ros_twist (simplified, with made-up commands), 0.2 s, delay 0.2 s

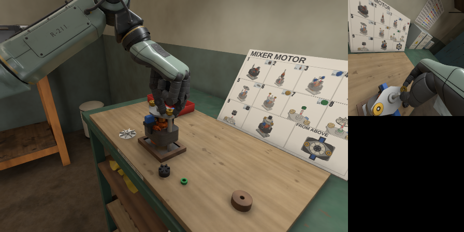R 647 81 156, 1 0 -100, 79 -61 0, 5, tips 18 39 148, 22 72 149, 8 54 75, -13 52 67. Camera 524 -346 350, 27 86 -43, 96 -29 2

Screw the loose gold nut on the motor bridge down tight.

twist: {linear: {x: 0.004, y: 0.000, z: -0.004}, angular: {x: 0.00, y: 0.00, z: 0.00}}
gripper: {position: 0.000}
thumb: {thumb_x: 0.001, thumb_y: -0.006, thumb_z: 0.003}
index: {index_x: -0.004, index_y: 0.017, index_z: 0.009}
middle: {middle_x: 0.000, middle_y: 0.000, middle_z: 0.000}
ring: {ring_x: 0.000, ring_y: 0.000, ring_z: 0.000}
